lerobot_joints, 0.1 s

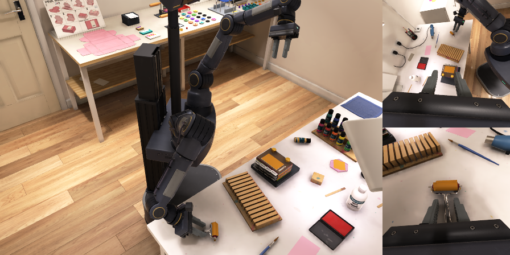R joints 56 38 -49 96 76 83 29, 227 -596 777, 73 18 -66, 23 -97 0, 32. L joints -31 29 6 40 17 100 93, 430 -46 1265, -5 -67 -74, -80 47 -37, 36. Torso joints 410. Base. Camera 323 -1236 1826, -16 75 -64, 98 22 0
{"right_j1.pos": 55.7, "right_j2.pos": 37.6, "right_j3.pos": -48.6, "right_j4.pos": 96.3, "right_j5.pos": 75.5, "right_j6.pos": 83.0, "right_j7.pos": 29.1, "right_grip.pos": 29, "left_j1.pos": -31.0, "left_j2.pos": 29.1, "left_j3.pos": 5.6, "left_j4.pos": 39.7, "left_j5.pos": 17.0, "left_j6.pos": 100.0, "left_j7.pos": 92.8, "left_grip.pos": 33, "t1.pos": 410.5, "forward.pos": 0.0, "left.pos": 0.0, "turn_left.pos": 0.0}

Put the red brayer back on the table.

{"right_j1.pos": 53.4, "right_j2.pos": 32.8, "right_j3.pos": -52.0, "right_j4.pos": 96.3, "right_j5.pos": 72.2, "right_j6.pos": 85.2, "right_j7.pos": 32.6, "right_grip.pos": 29, "left_j1.pos": -31.0, "left_j2.pos": 29.1, "left_j3.pos": 5.6, "left_j4.pos": 39.7, "left_j5.pos": 17.0, "left_j6.pos": 100.0, "left_j7.pos": 92.8, "left_grip.pos": 33, "t1.pos": 410.4, "forward.pos": 0.0, "left.pos": 0.1, "turn_left.pos": 0.0}
